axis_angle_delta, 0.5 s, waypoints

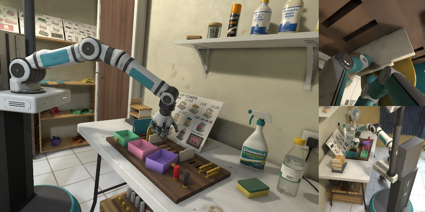R 731 47 810, -12 43 -89, -65 65 40, 23, tips 0 -15 147, -20 7 93, 13 18 147, -13 18 147, -98 -32 140. Base. Camera 730 -898 1153, -1 98 -20, 99 3 10

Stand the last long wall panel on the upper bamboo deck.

position: 0.0 0.0 -1.5; rotation: 0.43 0.59 -0.69 0.6; gripper: 2.4; thumb: 0.0 0.0 -0.1; index: 0.0 0.0 0.1; middle: 0.0 0.0 0.0; ring: 0.0 0.0 0.0; little: 0.0 0.0 0.0
base: 0.1 0.0 0.0
